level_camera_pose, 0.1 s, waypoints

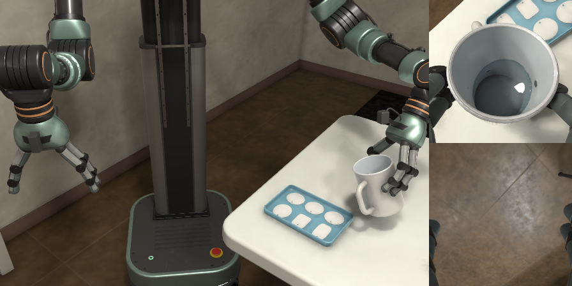R -300 476 607, 0 100 0, 99 0 11, 126, tips 0 -75 146, 12 74 147, -12 74 147. L 348 522 685, -45 82 -35, -21 28 93, 72, tips 0 46 145, 12 -43 147, -12 -43 146. Camera 632, 0 53 85, 100 0 0
R425619402500600500599500511126t500500500i500500500m500500500 L587631421455582465479528593072t500500500i500500500m500500500

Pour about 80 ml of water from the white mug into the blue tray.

L584631412468585458483539591057t500464491i500529495m500529495
